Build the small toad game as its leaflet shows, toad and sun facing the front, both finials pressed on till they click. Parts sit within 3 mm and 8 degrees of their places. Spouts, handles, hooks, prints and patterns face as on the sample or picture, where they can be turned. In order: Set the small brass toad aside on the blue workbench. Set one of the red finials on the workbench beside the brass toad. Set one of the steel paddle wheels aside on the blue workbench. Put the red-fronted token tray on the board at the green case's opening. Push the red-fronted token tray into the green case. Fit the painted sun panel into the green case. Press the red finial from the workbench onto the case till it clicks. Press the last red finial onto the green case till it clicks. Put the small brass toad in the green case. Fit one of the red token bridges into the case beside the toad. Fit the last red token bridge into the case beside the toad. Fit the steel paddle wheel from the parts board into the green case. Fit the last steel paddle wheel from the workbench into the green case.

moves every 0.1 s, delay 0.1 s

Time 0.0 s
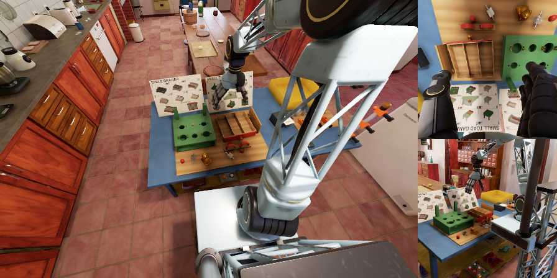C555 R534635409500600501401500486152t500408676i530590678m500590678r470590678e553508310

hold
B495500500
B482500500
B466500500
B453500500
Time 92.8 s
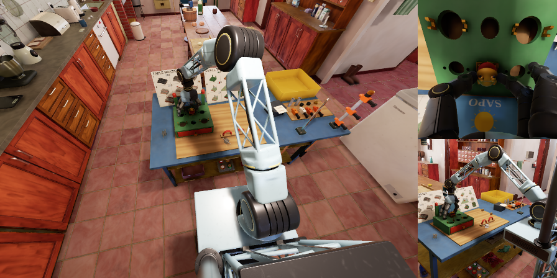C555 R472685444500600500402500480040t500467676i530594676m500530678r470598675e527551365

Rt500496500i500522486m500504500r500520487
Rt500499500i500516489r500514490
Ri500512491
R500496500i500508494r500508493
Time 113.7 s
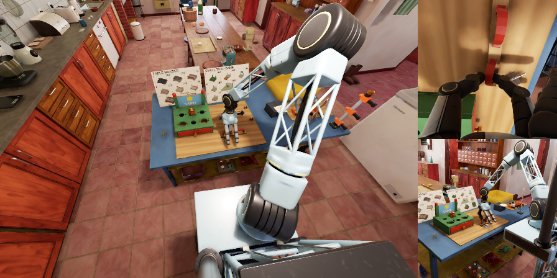C555 R537701409500600499522499402007t500484676i530624657m500514678r470624657e581540354

R501502494
R501501494
R501502494
R501501495
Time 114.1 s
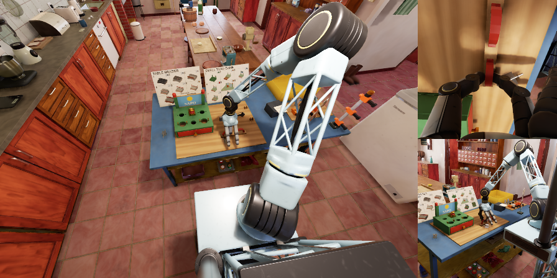C555 R538701407500600499522499402007t500484676i530624657m500514678r470624657e580539353

hold
hold
hold
Rt500497500m500502500
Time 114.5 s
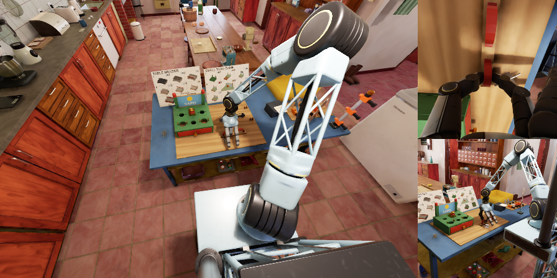C555 R538702406500600499522499402007t500484676i530624657m500514678r470624657e580539353

R500500500t500494500m500506500
Rt500492500m500508500
Rm500507500
hold
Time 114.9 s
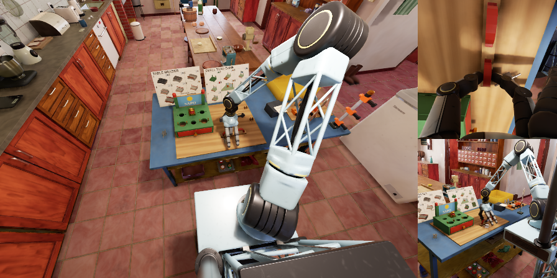C555 R538702406500600499522499402016t500479676i530624657m500519678r470624657e580539353

hold
Rt500499500
hold
R500499500
R500497500
R500494500500501500500
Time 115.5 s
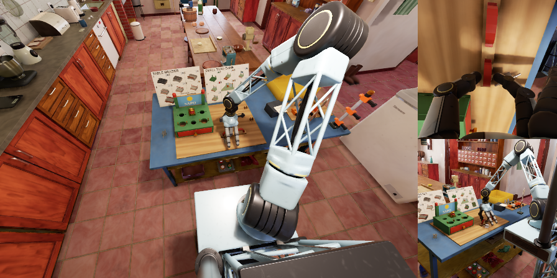C555 R538702406500600499522499402024t500475676i530624657m500523678r470624657e580539353

R500493500
R500493500
hold
hold
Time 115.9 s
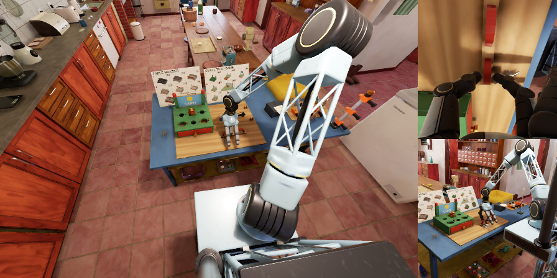C555 R538699406500600499521499402024t500475676i530624657m500523678r470624657e581538351

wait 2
Rt500503500m500496500
Rt500505500m500494500
Rt500505500
Rt500505500m500494500
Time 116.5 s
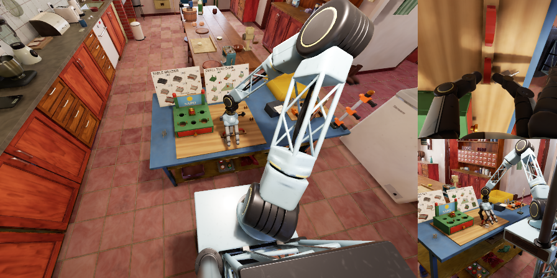C555 R538699406500600499521499402020t500477676i530624657m500520678r470624657e581537351

Rt500505500m500494500
Rt500502500m500494500
Rt500502499i500499501m500495498r500499501
Rt500505498i500494505m500491496r500495504
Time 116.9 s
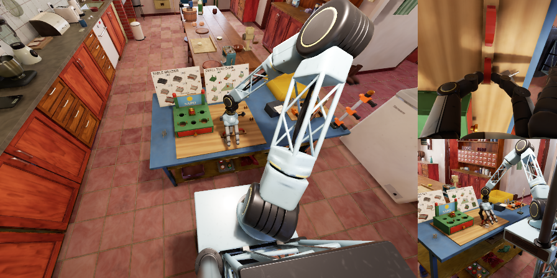C555 R538699406500600499521499402012t500480676i530624657m500516679r470624657e581537351

R500498500t500507497i500493506m500490495r500493506
R500493500i500492506r500492506
R500486499t500509497i500492506m500489496r500492506
R500479499i500492506r500492506
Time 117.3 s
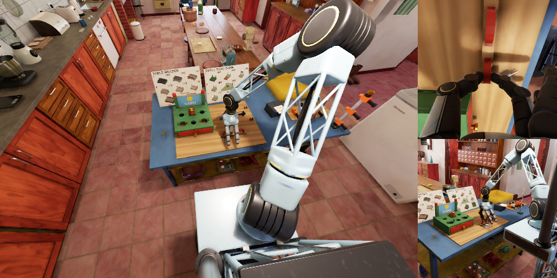C555 R538697406500600499521499402011t500481676i530617663m500515678r470617663e581537350

R499469500i500492505r500492505
R499456501t500507498i500492505r500492505
R495448505i500492505m500488495r500492505
R486447512i500492505r500492505
